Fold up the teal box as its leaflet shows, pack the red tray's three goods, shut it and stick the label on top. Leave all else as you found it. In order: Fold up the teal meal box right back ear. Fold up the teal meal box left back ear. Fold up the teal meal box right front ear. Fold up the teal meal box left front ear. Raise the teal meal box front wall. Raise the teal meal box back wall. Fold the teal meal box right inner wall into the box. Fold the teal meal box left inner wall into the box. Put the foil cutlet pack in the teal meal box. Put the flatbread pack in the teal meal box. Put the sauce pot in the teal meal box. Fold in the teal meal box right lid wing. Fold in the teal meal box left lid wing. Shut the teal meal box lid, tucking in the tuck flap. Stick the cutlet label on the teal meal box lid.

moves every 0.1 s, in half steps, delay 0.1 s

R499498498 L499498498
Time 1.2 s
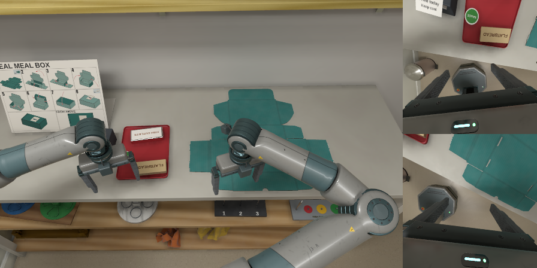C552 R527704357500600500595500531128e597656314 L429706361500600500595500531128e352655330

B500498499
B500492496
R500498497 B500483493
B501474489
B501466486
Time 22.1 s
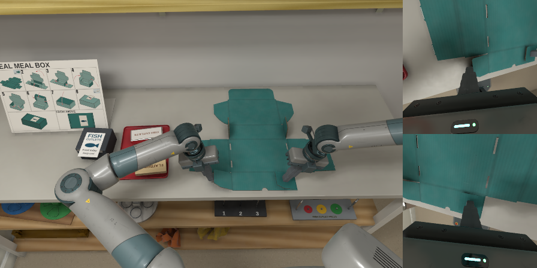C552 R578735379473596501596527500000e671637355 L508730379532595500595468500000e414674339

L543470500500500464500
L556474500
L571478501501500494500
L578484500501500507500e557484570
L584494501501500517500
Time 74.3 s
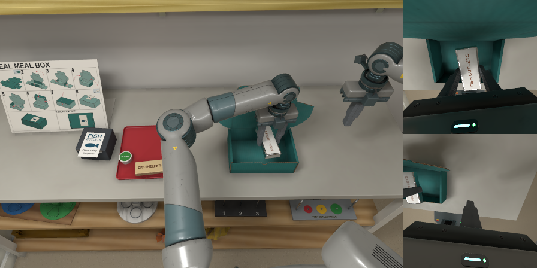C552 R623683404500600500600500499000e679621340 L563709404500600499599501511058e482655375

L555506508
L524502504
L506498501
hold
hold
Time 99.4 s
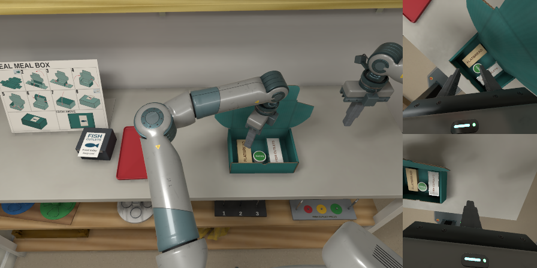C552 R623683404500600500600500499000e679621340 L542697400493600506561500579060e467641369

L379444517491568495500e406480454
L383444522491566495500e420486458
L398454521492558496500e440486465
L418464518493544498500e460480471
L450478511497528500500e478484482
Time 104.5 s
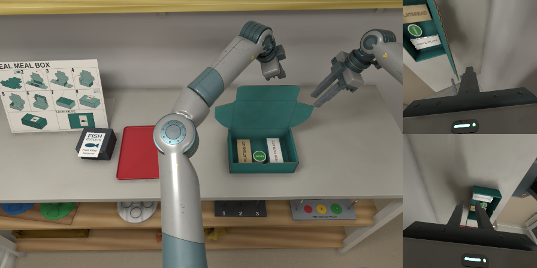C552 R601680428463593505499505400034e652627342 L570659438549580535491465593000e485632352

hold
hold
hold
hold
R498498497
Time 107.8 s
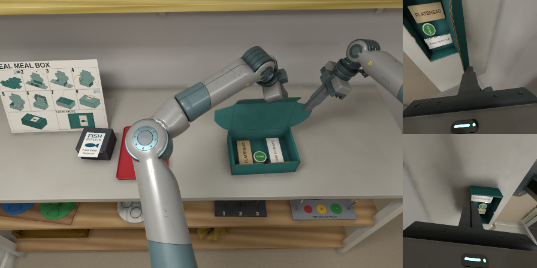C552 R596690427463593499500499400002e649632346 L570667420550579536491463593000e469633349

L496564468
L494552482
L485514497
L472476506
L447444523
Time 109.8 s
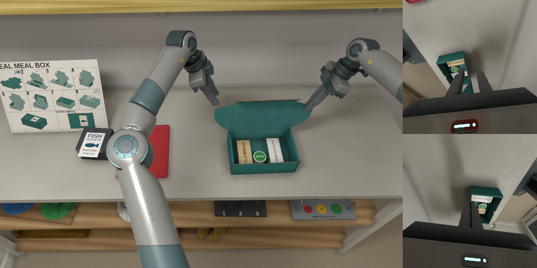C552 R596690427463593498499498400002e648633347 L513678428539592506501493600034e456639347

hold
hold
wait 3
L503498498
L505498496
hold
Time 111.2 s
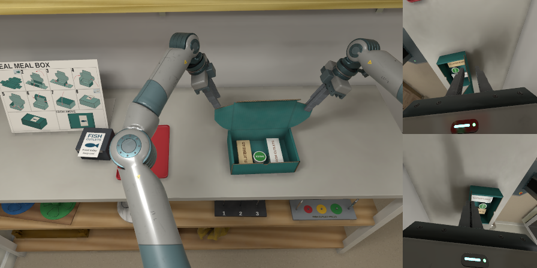C552 R596690427463593498499498400002e648633347 L514680428538592505500494600034e458641348

L518548484492496499500
L521552491490498500500
L520544497490500500482
L513526497
hold
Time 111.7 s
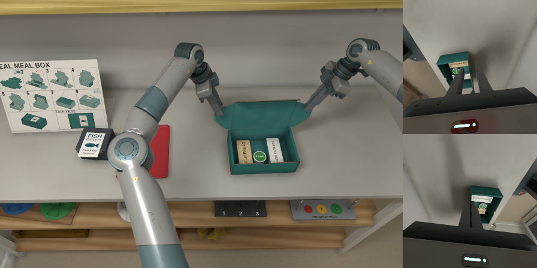C552 R596690427463593498499498400002e648633347 L517689425537593502497499600023e456645348

hold
L499500496500500500484
hold
R500500497500502500500 L499500496500498500500
R500500490504512499500 L501500489503486500500
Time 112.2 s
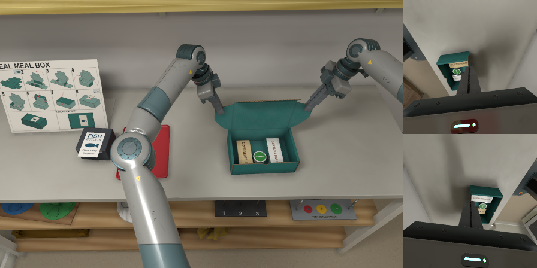C552 R596690427463593499499498400002e648633347 L518690425537593501497500600002e457646349

R498500481507524499500 L501500479504468499500
R496500472508544501500e560456456 L505500471504450499500
R493500468506558501500 L507500467504436499500
R491500469501570502500 L510500470502430499500e451474467
R488500469498574501500e525448458 L512500470499426498500
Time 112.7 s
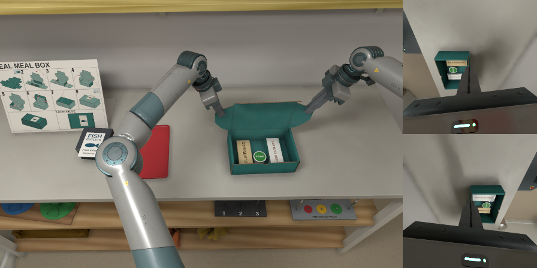C552 R596690424463592510480502402002e658626340 L519690422536593512474498597002e447644344

R485500471498574501500e516458468 L515500473499426498500
R482500473498574501500e507470477 L518500474499426498500
R482500476498572501500e495470484 L520500477499428498500
R480500478498570501500e487476493 L521500478499430498500
R478500479501568502500e482480496 L522500480500430497500
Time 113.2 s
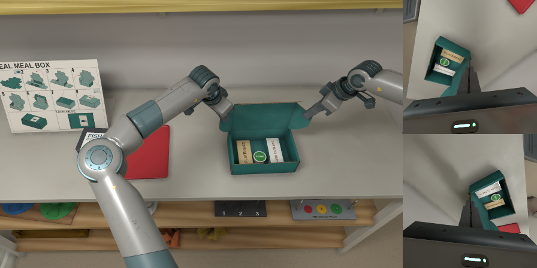C552 R594690419472592527434502425002e663617332 L521690417527592529430498571002e442637338

R477502477504568502500e480484500 L524502479503432498500
R474502477505566504500e474484502 L524502479506434498500
R476504478508564504500e471484505 L525504480508436497500
R476506478511558504500e471488508 L525504480510442497500
R478506479512552506500e466486506 L522506480512446496500
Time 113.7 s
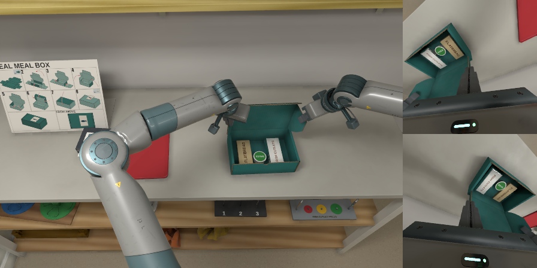C552 R589691415486590541407502464002e659611330 L526691413512590542405498531002e447628338

R480508480515546506500e471490508 L521508481514454495500
R483508481515540506500e476498511 L518508481515460493500
R484510479518536507500e479500512 L518510481518464494500
R486512478521532507500 L515512481521468494500
R490516475525524506500e489506511 L512516476525476496500
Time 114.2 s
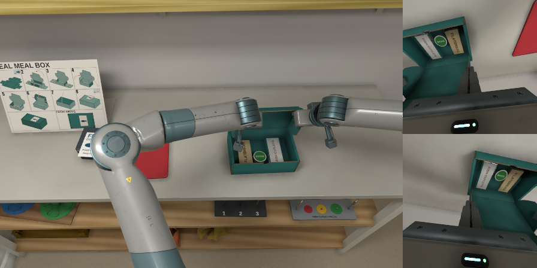C552 R586692411498584554400500496002e654608330 L529692409499584554400500498002e453623338

R494520472529514505500e502522516 L509520473530486497500
R498524471534506501500e510532520 L504524469534494499500
R500528470537502502500e507536522 L504528469538498501500
R501530472540498499500 L501532469540500502500
R501534472540496499500 L501534472541504504500
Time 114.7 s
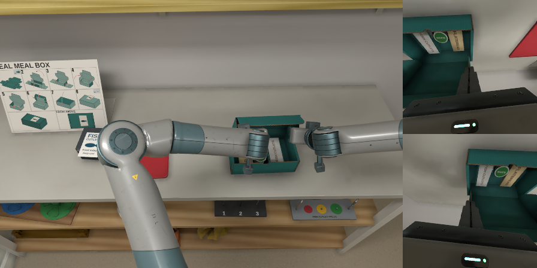C552 R585697406502570571400496507002e655611332 L531697404494570571401504488002e456623340

R500534474540494497500e501570544 L499536473542506505500
R502536476542492495500e505590552 L498536474541508507500e527548535
R503534478541492494500 L497536477539508508500e533552536
R502532480538492493500 L497534480537510509500e534554534
R502530483534492494500e461550538 L499530483533508507500
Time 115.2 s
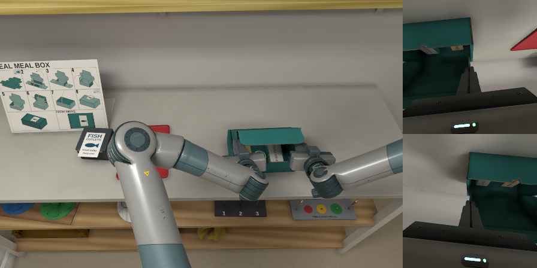C552 R585704401500546589400497501002e655624340 L530704399495546588400504493002e460631345

R500526487528494494500e417494526 L499526486528506506500
R498514491519496495500e413466515 L500516490518504504500
R498506494e436466506
Re473482501
hold
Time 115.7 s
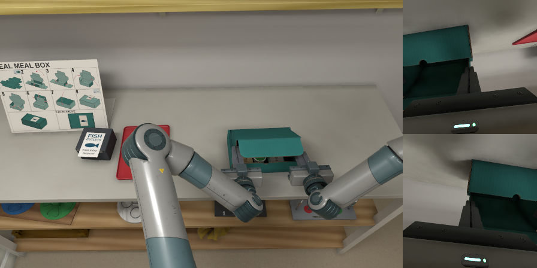C552 R586709399497529596400500497002e644627346 L530709397497530595400501497002e465640350

hold
hold
R501500502497500500518
R502504503494500499500e519508498
Re522510498
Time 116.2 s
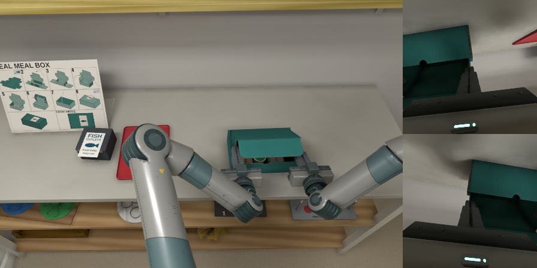C552 R586709398497529596400500497018e643626345 L530709397497530595400501497002e465640350

R503500498
R502492473493506498500e518512501
R508486451485510497500e535516496
R534480449475508497500e590518473
R563478467468502497500e646516443
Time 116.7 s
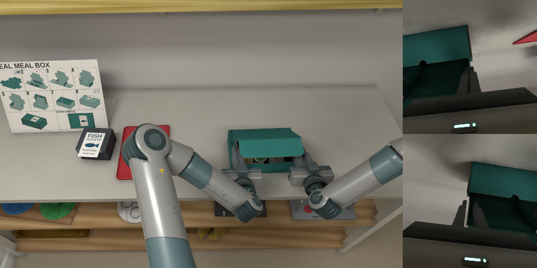C552 R586709396500534594400501499020e647628345 L530709397497530595400500497002e465640350

R578472500460496501500e677504411
R574466531454492503500e664498401
R543454563447492503500e600476420
R512442584443494501500e538470458
R486434597440496501500e480470498
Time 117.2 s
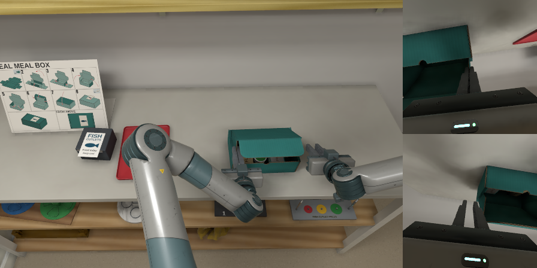C552 R599704397500559581400502499020e675628330 L530709397497530595400500497002e465640350

R471434596437498501500e441476528
R447452579437498501500e404482552
R422472556437500501540
R396494530439500499540
R381508513442500500540
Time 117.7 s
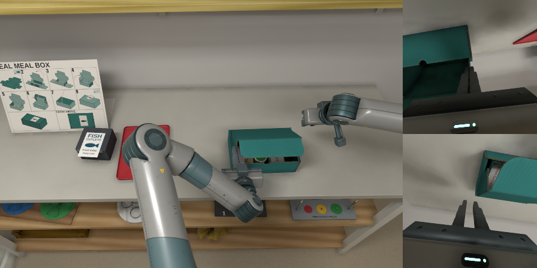C552 R594693415499587548400501497021e664622335 L531709397497530595400500497002e465640350

R374518504442500500532
R381526496444500500500
R409532484454500500500
R445538474469498499500 L499500498503500500518
R478534472482500499500 L499502498505502504500
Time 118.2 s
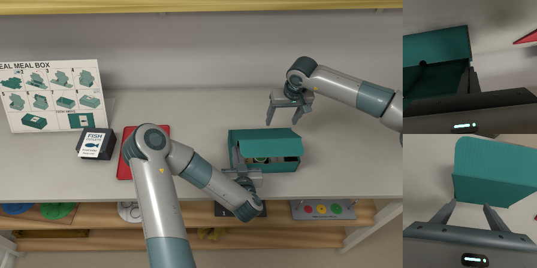C552 R570697416500600510400500497085e631629349 L530709397498530595400500497002e466639350

R496528475490500500500 L500504497506502505500
R504518482493500501500 L500504497506502505500
L499500493502500503500
L500492470493492501500
L496482445482482499500e517480499
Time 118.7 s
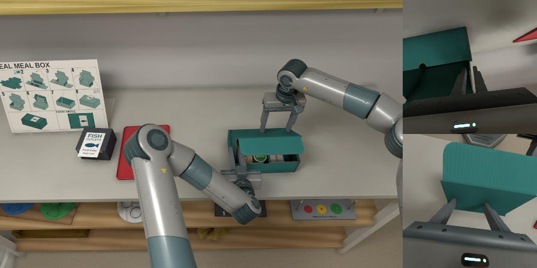C552 R567702412500600500400500497085e628633352 L530710397498527596400498498020e466641351

L474478437468476494500e485460484
L449472444455474491500
L446446453447482490500
L464414454441494490500
L492386453441504490500e400394400
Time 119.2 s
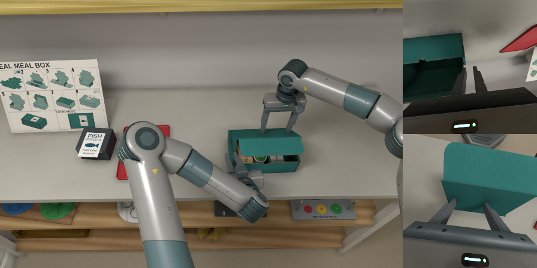C552 R568702412499600500400499497085e628633352 L524706387486547587401499485020e461633346

R500500497 L513378452444510490500e425404406
L548408460451512492500e478430446
L582448472459512493500e530460490
L611492487469512496500e576484530
L622516497476512498540e594498546
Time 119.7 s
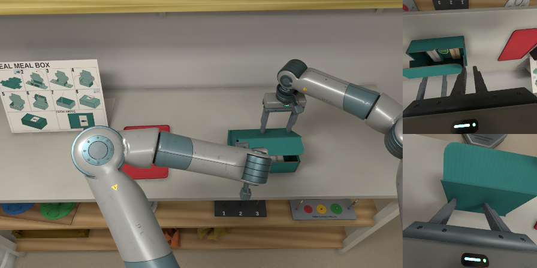C552 R567702412500600500400500497084e628633352 L527686379493576565400500490020e450615332

L608524500483510498540
L587520498489508499540
L553512497493504498526
hold
L509500498
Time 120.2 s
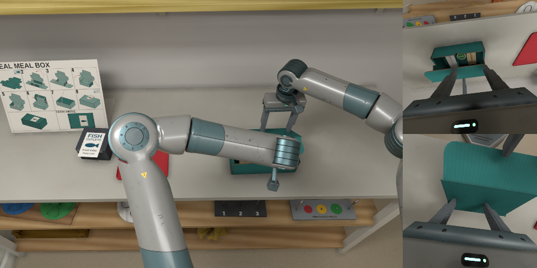C552 R568703412500600500400500497085e628633352 L547690379498584555400500496085e466615339

hold
hold
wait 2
L500508497
L500518497
L502530499
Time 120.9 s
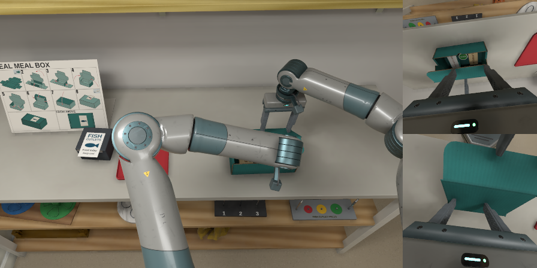C552 R568703412500600500400500497085e628633352 L548690379498584555400501496085e467616340

L502538499
L502544503
L501546507
L500546513e508528517
L500544520
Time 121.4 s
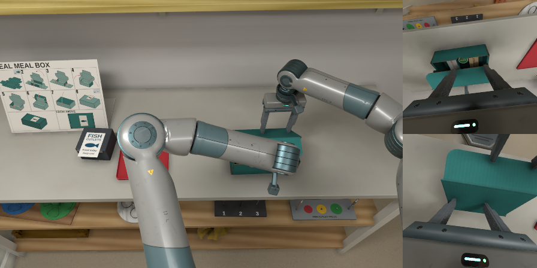C552 R568703412500600500400500497085e628633352 L548698380498584555400500496085e468620342

L500538526
L499534531
L500530536
R500500497 L499526538
R501504492 L499524528
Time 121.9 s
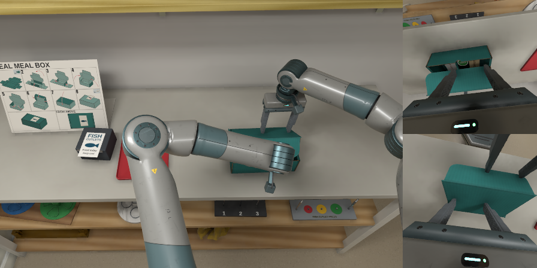C552 R568703412500600500400500497084e628633352 L548706386499584554400501497085e468625345

R503510488 L500524513
R505514484 L500526500
R504518482 L499528493
R504520482 L500530490
R503522485 L500526490
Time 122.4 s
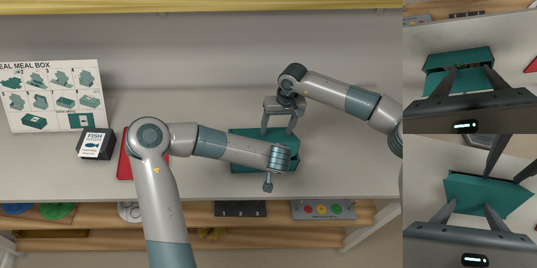C552 R568705410500600500400500497085e630633351 L548711388499584554400501497085e468629347

R503524485 L500520490
R502524486 L498512491
R501518489
hold
hold
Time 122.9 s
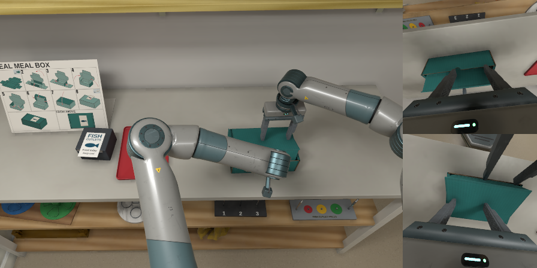C552 R568709408500600500400500497085e632635352 L548715386499584555400501497085e469632348

R502502496 L500498497
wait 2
L492482476e495484491
L481466459498500501460e484470482
R502506499 L468450459489504506460
R501508502 L461442472477506510460
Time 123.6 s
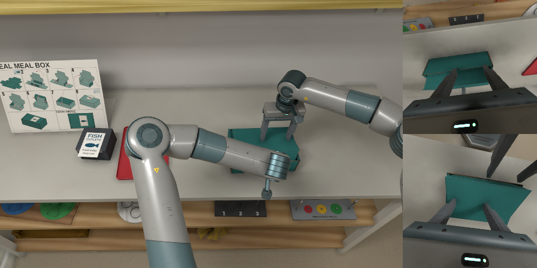C552 R568709408500600500400500497085e632635352 L547712383498584554400500496065e468630347

R501514502 L456438486466510511480
R501518504 L455436494461510508500
R501522504 L454436496457510500500
R500522503 L452438497455510494500
R500522500 L445450494452510487500
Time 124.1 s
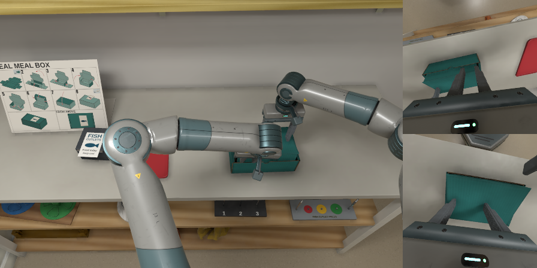C552 R568712409500600500400500496085e632637352 L538700380497594533400495503030e459624341

R500522497 L438466495450510481500
R500524497 L429482494448508472500
R502522499 L424492493450508465500
R500520500 L422496494453506458500
L421498493455506451500
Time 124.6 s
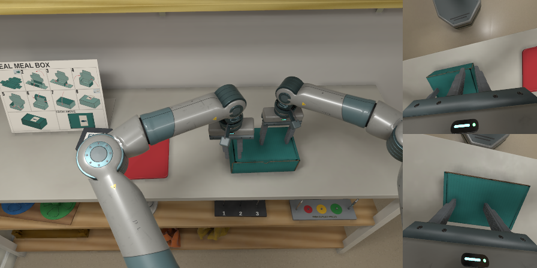C552 R568716408500600499400500496085e632639353 L524695380514599499401514508030e444632338

R500490500 L424498493460506445500
R504468499 L423500492466506440500
R519444498 L424500493473502435500e416594454
R539432495 L423498492479500433500e419590444
R564440494e541470481 L423496492485498431500
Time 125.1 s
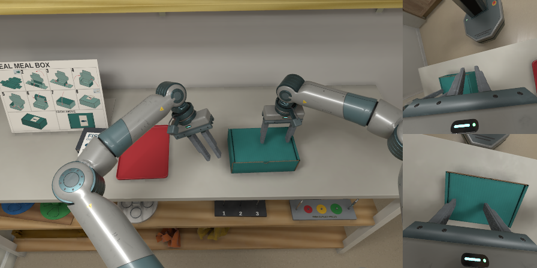C552 R569712409500600500400500496085e633637352 L509695379551582474416553503030e425651330

R584458494 L425496492491496429500
R598472495 L424498493496492427500
R602478494 L424500493501488426500
R604480493 L424500493506482427500
R602478492 L424498493512480430500
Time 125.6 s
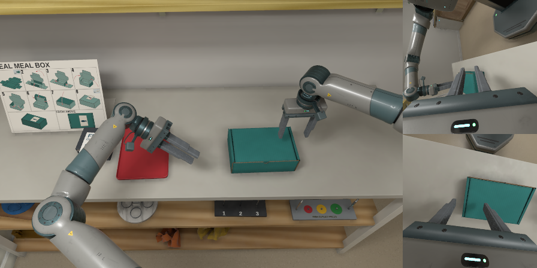C552 R586705408500600500400500497085e645633348 L493695378585546473452588498030e410668316

R602480492500502500500 L435498495513478439500
R602480494 L448498495513480452500
R602480494 L470498498508486468500
R603480496
R602480494e552496470
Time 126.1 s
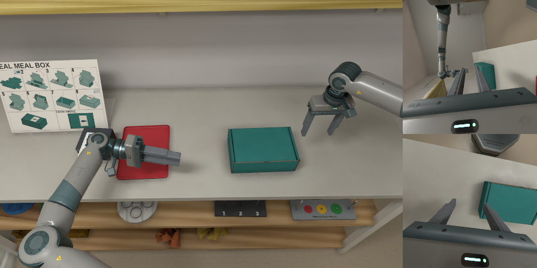C552 R606701407500600500400500497085e660632342 L481695377598514488487599501030e401681301

R602480494 L500496497502500499500
R601480493
R601478493
R604480493 L503498498
R599480494500502500460
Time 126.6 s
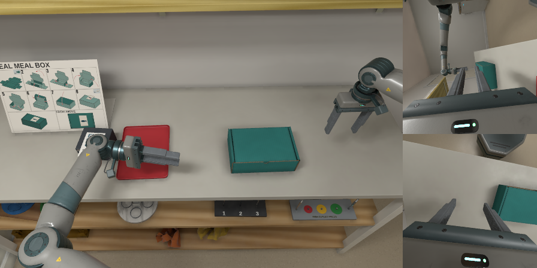C552 R626697406500600500400500497085e671631335 L481694377599512488488599502030e401681300

R586484494499502498460
R568486496500500500460
R542490495502500499480 L500498497
hold
R508496497
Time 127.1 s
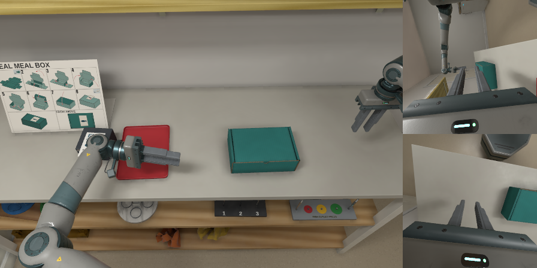C552 R641694406500600500400500498032e679633330 L481695377599512488488599502030e401682300

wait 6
R503500498
hold
hold
B500502500
B501509500
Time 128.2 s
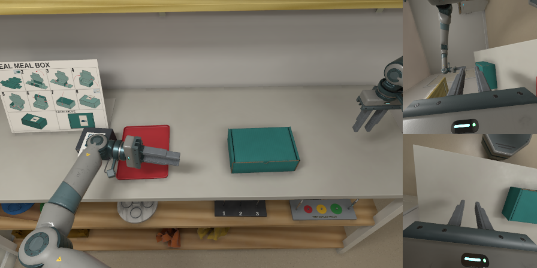C552 R641694406500600501400500498032e680633329 L481695377599512488488599502030e401682300

B502520500
B502531500
R492496499499500498500 B503540500
B504549501
B505556501
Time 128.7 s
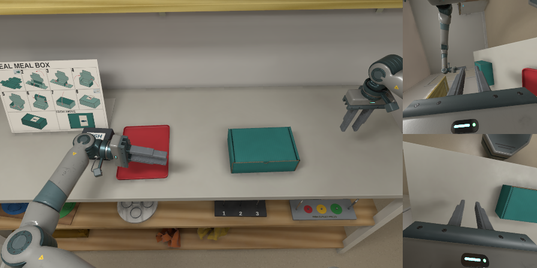C552 R628694407500600500400500498032e668633330 L468694378599512488488599502030e389682301

B505562500
B505567500
B506570501
B506572501
B506571501
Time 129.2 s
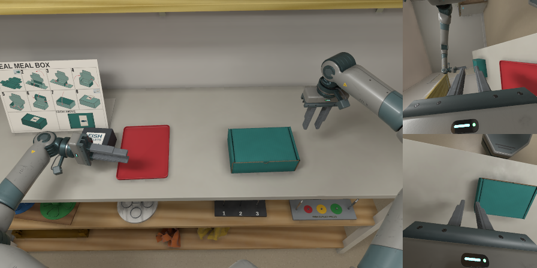C552 R594694410500600500400500498032e636633333 L434694381599512489488599502030e357682304

B505569500
B505565500
B505561500
B505554501
B504546501
